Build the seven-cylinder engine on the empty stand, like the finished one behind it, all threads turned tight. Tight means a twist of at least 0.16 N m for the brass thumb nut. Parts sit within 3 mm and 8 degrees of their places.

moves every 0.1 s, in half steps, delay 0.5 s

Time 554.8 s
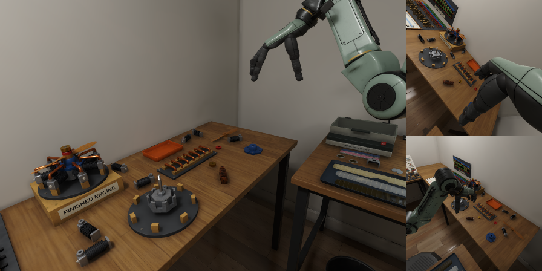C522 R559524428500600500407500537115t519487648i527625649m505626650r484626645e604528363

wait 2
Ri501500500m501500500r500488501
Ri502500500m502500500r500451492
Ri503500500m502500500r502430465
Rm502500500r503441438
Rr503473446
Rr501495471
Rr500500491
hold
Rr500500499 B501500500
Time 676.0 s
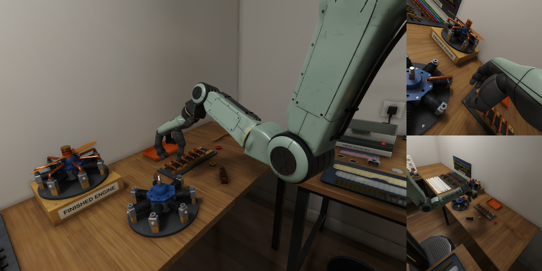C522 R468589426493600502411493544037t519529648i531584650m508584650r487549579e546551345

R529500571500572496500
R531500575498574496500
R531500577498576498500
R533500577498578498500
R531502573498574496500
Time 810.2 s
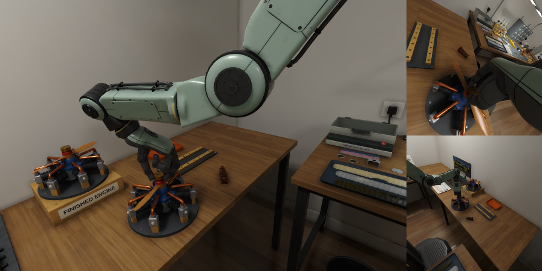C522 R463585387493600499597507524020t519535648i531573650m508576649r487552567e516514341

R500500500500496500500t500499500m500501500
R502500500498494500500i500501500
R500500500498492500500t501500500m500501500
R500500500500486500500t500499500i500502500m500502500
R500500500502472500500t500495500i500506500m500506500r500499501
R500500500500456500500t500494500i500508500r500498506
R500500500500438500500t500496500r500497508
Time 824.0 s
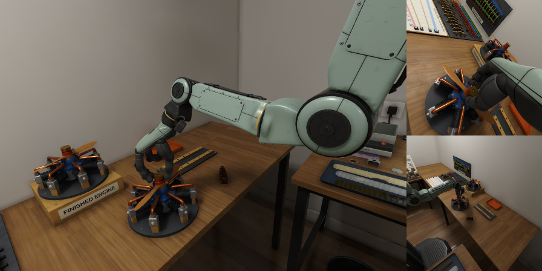C522 R463586387508600500401508508032t520530649i531581650m508582650r487549579e553529332

R500500500500528500500t501518496i498491497m499494497r500500498
R502500502500538500500t502522494i498489497m499492496r500500496
R502500502500548500500m499491496
R500500502502556500500t503521494i498489497m500490496r500500497
R500500502502558500500t503522493i498488496r500500497
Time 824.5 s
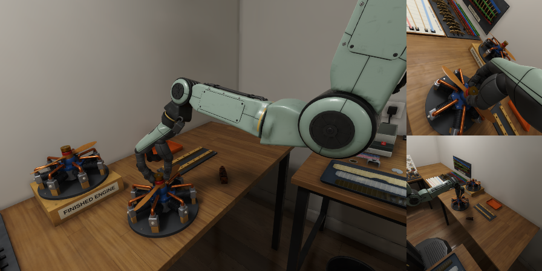C522 R463586387507600499401507514024t520532649i531574651m509576650r487549579e554530331

R502500502500558500500m499489496r500500497
R502500504500558500500t505520494i498491497m499490496r500501497
R502500504502558500500t507522493i498490496m499488495r500501497
R502500504502556498500t508526492i497488496m499487495r500501497
R502500504500550498500t510527491m499486494r500501497
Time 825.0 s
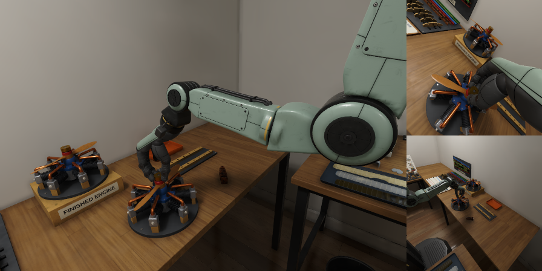C522 R463586387506600496414507551019t518536649i531572650m508576650r487549575e557531327

R504498504500542498500i497488496
R504498504500530498500t513527491r500501498
R504498504500518498500
hold
R504498504498504500500t514527491r500501500
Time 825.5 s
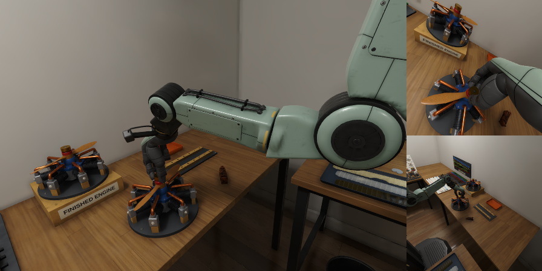C522 R463586387503600494453507588018t514537648i532571649m508576650r487550570e555530325

hold
R504498504500502498500t516528490i496488495
hold
hold
R506498504500508500500
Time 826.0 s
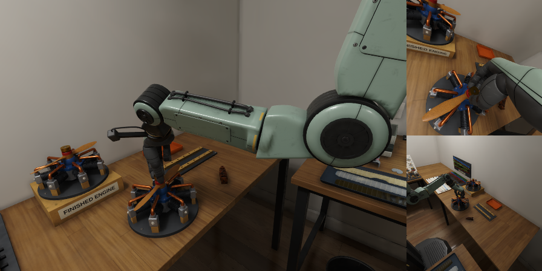C522 R462586387502600494475506596017t513537648i532570649m508576649r487551567e552530326

R506498504498512500500t517528490
R506498504498514498500
R506498504500518498500t518528490
R506498504500516498500
R506498504500514498500t519528490
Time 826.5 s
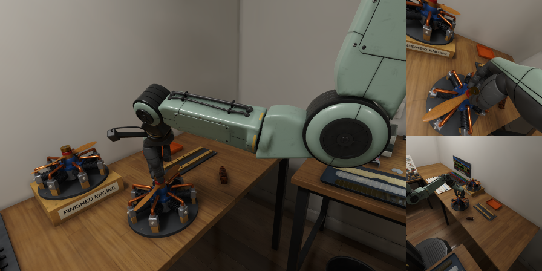C522 R462586387502600494475506597017t513537648i531570649m508576649r487552568e551530326

hold
Rt520528490
hold
hold
Rt511515497i498494498m500492498
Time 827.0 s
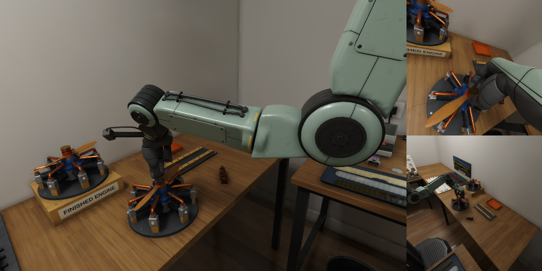C522 R462586387501600494485506599017t513537648i531569649m508577650r487552568e550530326

R508496506t499500500i500499500m500499500
Rt491498500i500501500m500501500
Rt491498499i500502500
Rt494500499i500502500m500501500
Rt496501499i500501500m500502500
R504494500t498498499i500504500m500505500r500500501
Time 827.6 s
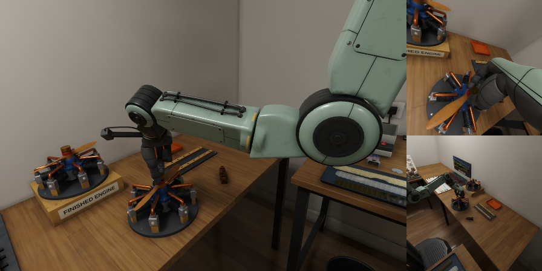C522 R462586387501600494488506599015t523538648i531569649m508577650r487552568e549529326

R502484498t502494500i500512500m500508500r500498505
R500458498t505490500i500517499m500510500r500497508
R498432498t505490500i499514500m500511500r500497508
R498412500t503491500i499510500m500510500r500499506
R500404500t502495500m500506500r500500504
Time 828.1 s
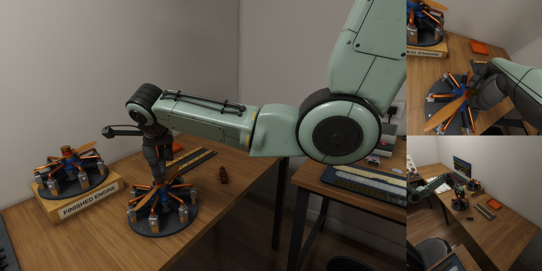C522 R463585387501600494490506599024t514533649i532573650m508579650r487552568e549529326

R500408500m500502500
R498422500m500499500
R498450500m500498500r500500501
R498474500
R500490500
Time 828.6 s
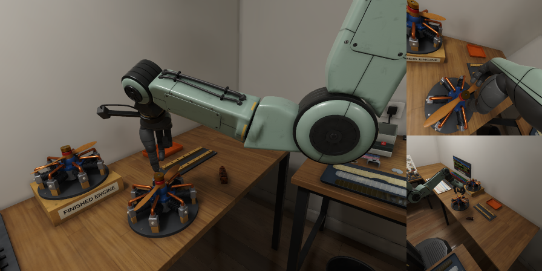C522 R463571387501600494490506599052t518521648i531591650m508593650r487548577e547529327

hold
hold
hold
hold
hold
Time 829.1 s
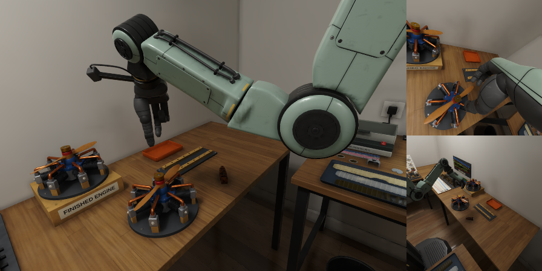C522 R463553387501600494489506599056t519519648i531594650m508594650r487549580e543528329

hold
hold
hold
hold
hold
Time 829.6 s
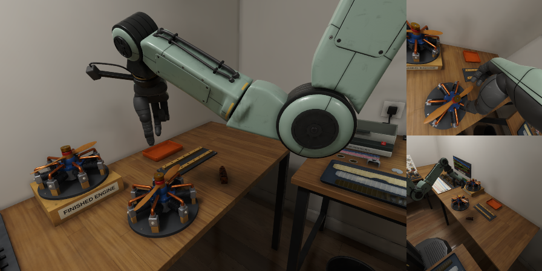C522 R463553387501600493489507599056t519519648i531594650m508594650r487549580e542527329

hold
hold
hold
hold
hold
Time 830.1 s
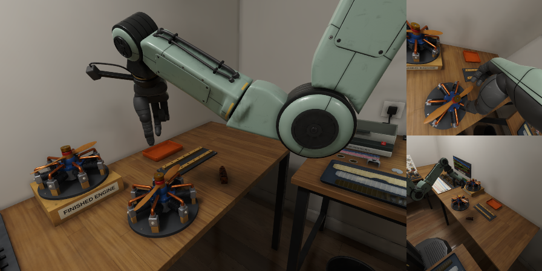C522 R463553387501600493489507599056t519519648i531594650m508594650r487549580e542527329

done
